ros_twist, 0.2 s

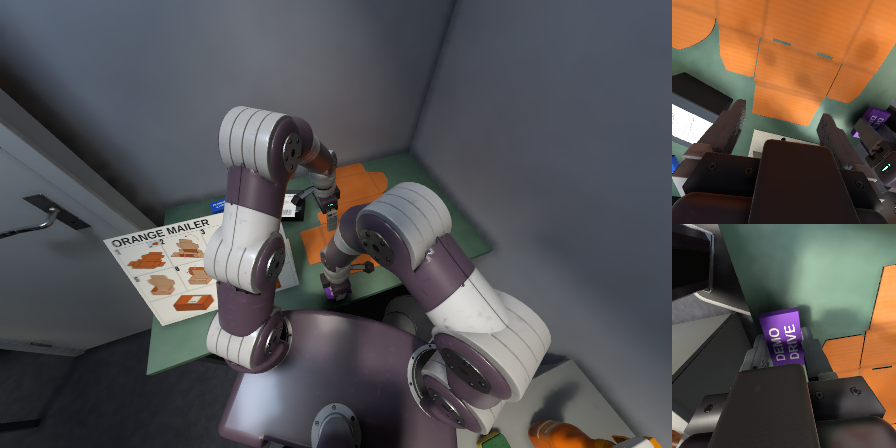R 255 61 819, 0 -1 -100, 86 50 0, 44. L 456 141 920, 1 0 -100, -81 -58 0, 94. Base. Head 12 54. Camera 13 15 1514, 57 12 -81, 20 -98 0

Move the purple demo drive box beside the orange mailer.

right_twist: {linear: {x: -0.001, y: 0.001, z: -0.057}, angular: {x: 0.00, y: 0.00, z: 0.00}}
right_gripper: {position: 0.037}
left_twist: {linear: {x: 0.000, y: 0.000, z: 0.000}, angular: {x: 0.00, y: 0.00, z: 0.00}}
left_gripper: {position: 0.094}
cmd_vel: {linear: {x: 0.000, y: 0.000}, angular: {z: 0.00}}
head: {pan: 0.00, tilt: 0.00}
